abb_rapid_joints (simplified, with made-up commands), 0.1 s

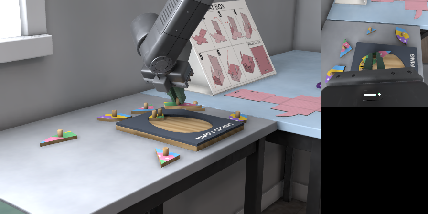R joints 5 63 81 -61 46 -53, 650 -228 850, 7 -64 -76, -99 -10 0, 11. Torso joints 491. Camera 24 795 1158, 53 -80 -27, -83 -55 0
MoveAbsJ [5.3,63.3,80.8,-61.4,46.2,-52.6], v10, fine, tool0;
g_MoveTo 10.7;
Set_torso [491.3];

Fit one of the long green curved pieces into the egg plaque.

MoveAbsJ [5.4,64.7,80.3,-62.1,45.8,-51.5], v60, fine, tool0;
g_MoveTo 0.0;
